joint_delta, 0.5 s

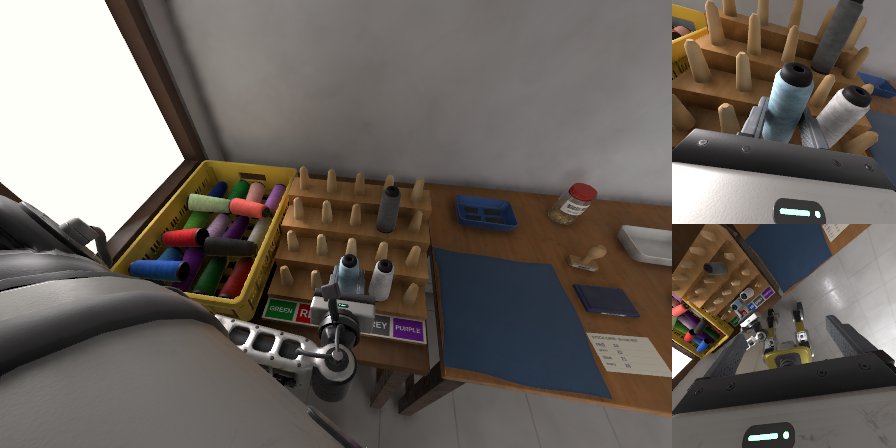R joints 151 14 -121 75 -32 99 -132, 396 -73 571, 0 0 -100, 0 -100 0, 110. L joints 3 32 -67 113 -59 -92 96, 364 186 100, 87 41 -28, 42 -91 0, 42. Torso joints 473. Base. Head 34 48. Camera 105 44 585, 56 37 -74, 56 -83 0

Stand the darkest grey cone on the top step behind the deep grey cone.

L508499487481503499518513 B500500500 E500500
